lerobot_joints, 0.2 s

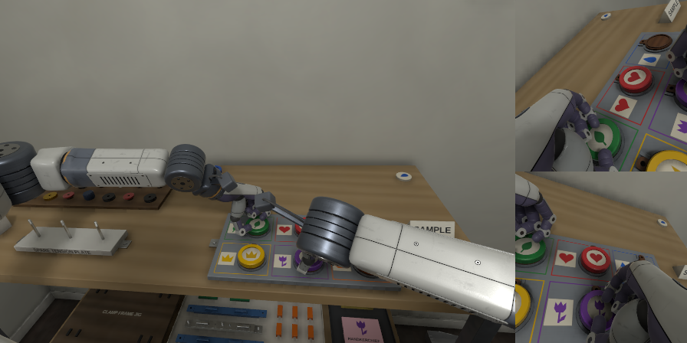R joints 93 65 -95 136 52 -73 97, 469 -192 27, 7 25 -96, 97 -26 0, 9, tips 17 29 104, 18 63 105, 6 44 71, -10 40 63, -21 39 57. L joints 92 24 -95 100 69 -50 59, 543 -67 22, -12 -24 -96, -86 50 -2, 18, tips 18 -23 104, 17 -68 105, 6 -43 74, -10 -40 66, -21 -39 60. Torso joints 566. Base. Camera 80 -226 458, 82 26 -51, 26 -96 -7
{"right_j1.pos": 93.0, "right_j2.pos": 65.2, "right_j3.pos": -95.0, "right_j4.pos": 135.8, "right_j5.pos": 52.0, "right_j6.pos": -73.1, "right_j7.pos": 97.0, "right_grip.pos": 9, "right_thumb_x.pos": 17.3, "right_thumb_y.pos": 29.5, "right_thumb_z.pos": 104.3, "right_index_x.pos": 18.2, "right_index_y.pos": 63.0, "right_index_z.pos": 104.7, "right_middle_x.pos": 6.3, "right_middle_y.pos": 43.5, "right_middle_z.pos": 70.6, "right_ring_x.pos": -9.8, "right_ring_y.pos": 39.9, "right_ring_z.pos": 62.7, "right_little_x.pos": -20.9, "right_little_y.pos": 39.2, "right_little_z.pos": 56.5, "left_j1.pos": 91.9, "left_j2.pos": 24.2, "left_j3.pos": -94.8, "left_j4.pos": 99.7, "left_j5.pos": 69.4, "left_j6.pos": -50.4, "left_j7.pos": 58.8, "left_grip.pos": 19, "left_thumb_x.pos": 18.1, "left_thumb_y.pos": -22.9, "left_thumb_z.pos": 104.1, "left_index_x.pos": 17.5, "left_index_y.pos": -68.2, "left_index_z.pos": 105.2, "left_middle_x.pos": 6.2, "left_middle_y.pos": -43.3, "left_middle_z.pos": 74.3, "left_ring_x.pos": -9.6, "left_ring_y.pos": -40.2, "left_ring_z.pos": 66.3, "left_little_x.pos": -21.2, "left_little_y.pos": -38.9, "left_little_z.pos": 60.0, "t1.pos": 565.9, "forward.pos": 0.0, "left.pos": 0.0, "turn_left.pos": 0.0}

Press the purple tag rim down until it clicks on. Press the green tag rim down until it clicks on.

{"right_j1.pos": 95.4, "right_j2.pos": 65.1, "right_j3.pos": -95.0, "right_j4.pos": 135.0, "right_j5.pos": 54.5, "right_j6.pos": -73.3, "right_j7.pos": 95.9, "right_grip.pos": 24, "right_thumb_x.pos": 16.2, "right_thumb_y.pos": 20.4, "right_thumb_z.pos": 106.6, "right_index_x.pos": 16.3, "right_index_y.pos": 72.7, "right_index_z.pos": 107.5, "right_middle_x.pos": 6.3, "right_middle_y.pos": 43.5, "right_middle_z.pos": 73.7, "right_ring_x.pos": -9.8, "right_ring_y.pos": 40.0, "right_ring_z.pos": 65.2, "right_little_x.pos": -20.9, "right_little_y.pos": 39.2, "right_little_z.pos": 58.8, "left_j1.pos": 90.7, "left_j2.pos": 23.6, "left_j3.pos": -95.8, "left_j4.pos": 98.4, "left_j5.pos": 68.9, "left_j6.pos": -49.9, "left_j7.pos": 58.5, "left_grip.pos": 26, "left_thumb_x.pos": 16.2, "left_thumb_y.pos": -19.3, "left_thumb_z.pos": 106.8, "left_index_x.pos": 15.5, "left_index_y.pos": -75.7, "left_index_z.pos": 108.7, "left_middle_x.pos": 6.2, "left_middle_y.pos": -43.4, "left_middle_z.pos": 74.6, "left_ring_x.pos": -9.5, "left_ring_y.pos": -39.9, "left_ring_z.pos": 66.1, "left_little_x.pos": -21.1, "left_little_y.pos": -38.9, "left_little_z.pos": 60.2, "t1.pos": 565.6, "forward.pos": 0.0, "left.pos": 0.0, "turn_left.pos": 0.0}
